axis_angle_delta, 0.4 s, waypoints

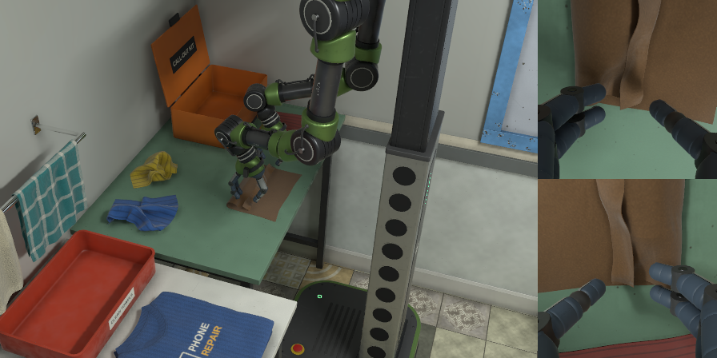R 357 -131 51, 9 1 -100, 100 0 9, 40, tips 0 -29 145, 12 28 147, -12 28 147. L 358 77 51, 9 0 -100, -100 0 -9, 40, tips 0 29 146, 12 -28 147, -12 -28 147. Base. Camera -278 1647 1401, 27 -75 -60, -94 -34 1

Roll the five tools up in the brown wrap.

right position: 0.2 0.0 -2.7; rotation: -0.05 1.00 -0.01 3.2; gripper: 4.0; thumb: 0.0 0.0 0.0; index: 0.0 0.0 0.0; middle: 0.0 0.0 0.0
left position: 0.2 0.0 -2.7; rotation: -0.06 1.00 0.01 3.2; gripper: 3.9; thumb: 0.0 0.0 0.0; index: 0.0 0.0 0.0; middle: 0.0 0.0 0.0
base: 0.0 0.0 0.0
